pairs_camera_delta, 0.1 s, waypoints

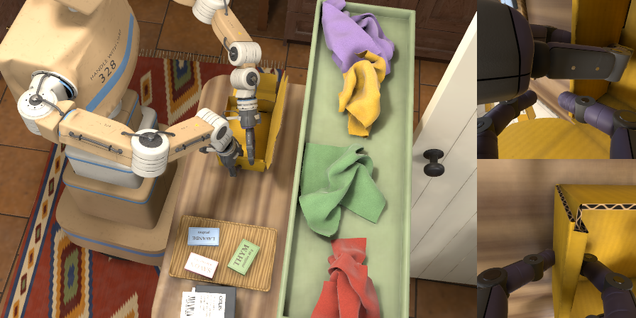R 3 17 1834, 26 35 90, 16 -94 32, 3, tips 0 -7 142, 0 12 146. L 41 -3 1776, 9 97 21, 10 -22 97, 21, tips 0 10 139, 0 -28 146. Base. Camera 1646, 1 -48 -88

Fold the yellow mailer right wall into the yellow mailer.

R: position x=+1 y=-1 z=+1 rotation rx=-0.6 ry=-0.4 rz=+0.1 grip=-3 thumb thumb_x=+0 thumb_y=+23 thumb_z=-16 index index_x=+0 index_y=-36 index_z=-24 | L: position x=-1 y=+5 z=+12 rotation rx=+0.5 ry=-0.3 rz=+0.1 grip=+43 thumb thumb_x=+0 thumb_y=+44 thumb_z=+8 index index_x=+0 index_y=+0 index_z=+0 | base forward=+0 left=+0 turn_left=+0.0
